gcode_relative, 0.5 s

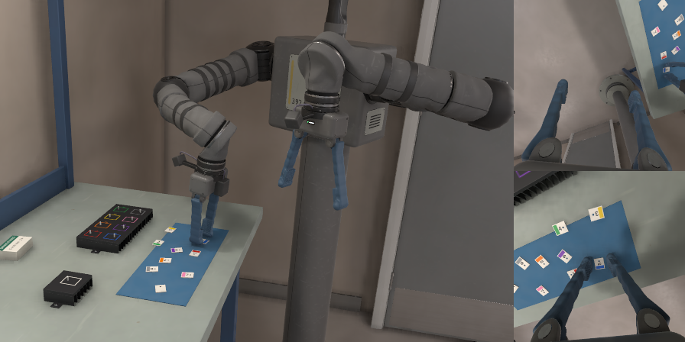R 544 16 871, 3 -10 -99, -96 -28 0, 31. L 529 296 1058, 0 0 -100, -11 -99 0, 124. Camera 1305 779 1404, -74 -59 -32, -64 77 6

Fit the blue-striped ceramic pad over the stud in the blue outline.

T1 G91 G1 X-0.4 Y0.1 Z-1.1
